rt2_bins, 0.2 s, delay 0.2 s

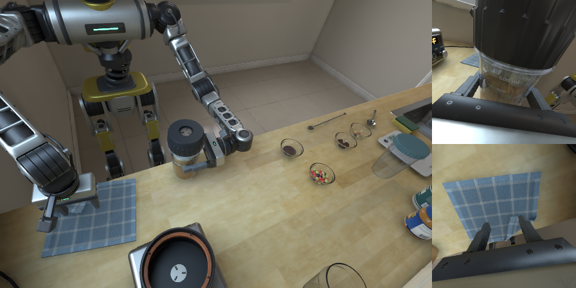R 573 -188 72, -10 -1 -99, -12 -99 2, 61. L 526 107 84, -12 -98 -14, -99 12 0, 86. Camera 929 -54 633, -56 38 -74, 45 89 12

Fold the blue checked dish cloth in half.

0 131 133 112 128 124 124 114 128 128 128 128 128 128 78
